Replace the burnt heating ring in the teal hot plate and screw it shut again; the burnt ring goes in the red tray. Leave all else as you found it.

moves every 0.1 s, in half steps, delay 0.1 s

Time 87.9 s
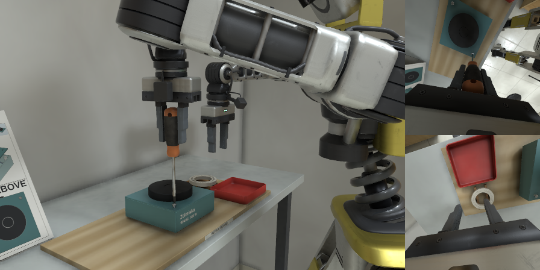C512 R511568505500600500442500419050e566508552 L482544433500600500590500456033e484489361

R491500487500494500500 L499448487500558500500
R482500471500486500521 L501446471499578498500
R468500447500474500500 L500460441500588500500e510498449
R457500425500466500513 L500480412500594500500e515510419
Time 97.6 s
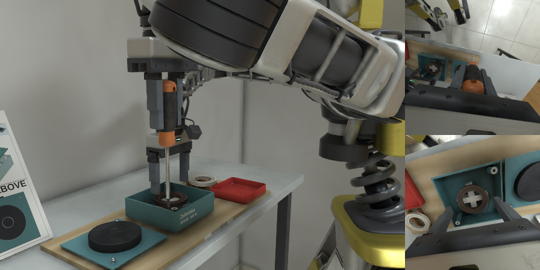C512 R480579454500600500442500419094e509506517 L483530390500600500442500418033e498495322

R500534500
R500528500
R500518500
R500512500
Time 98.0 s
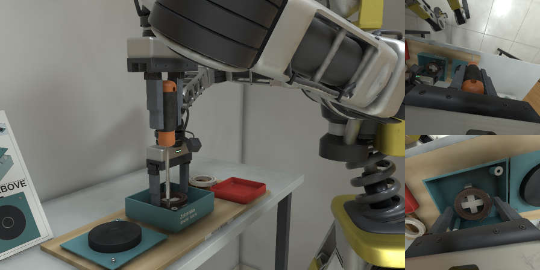C512 R480585454500600500442500418094e508509517 L483530390500600500442500418033e498495322

hold
hold
R500500500500500500470
hold
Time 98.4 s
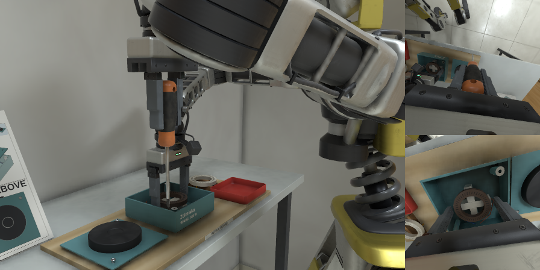C512 R480586454500600500442500419080e508509517 L483530390500600500442500418033e498495322

hold
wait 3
R500496500
R500490500
R500478500
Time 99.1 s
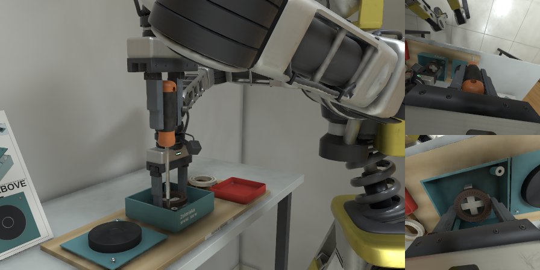C512 R480585454500600500442500419079e508509517 L482530390500600500442500418033e498495322

R501468502
R510462508499500498500
R522462516497500495500
R543472534495500492500
